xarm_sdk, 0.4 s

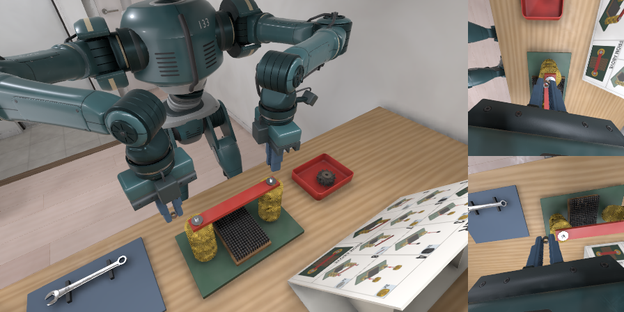R 501 -199 197, 1 -1 -100, -13 99 -1, 12. L 493 40 200, -1 1 -100, 99 -16 -1, 12. Base. Camera 804 -205 571, -68 32 -66, 48 88 -6
right.set_servo_cartesian([501.3, -199.4, 197.2, -179.6, 0.5, -172.7])
right.set_gripper_position(95)
left.set_servo_cartesian([493.1, 40.2, 200.2, -179.5, -0.2, 80.9])
left.set_gripper_position(95)
base.move(0.0, 0.0, 0.0)

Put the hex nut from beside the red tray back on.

right.set_servo_cartesian([512.0, -160.2, 197.4, -179.8, 0.4, -164.3])
right.set_gripper_position(4)
left.set_servo_cartesian([503.6, 27.9, 198.2, -179.7, -0.1, 80.4])
left.set_gripper_position(0)
base.move(-0.1, 0.0, 0.0)
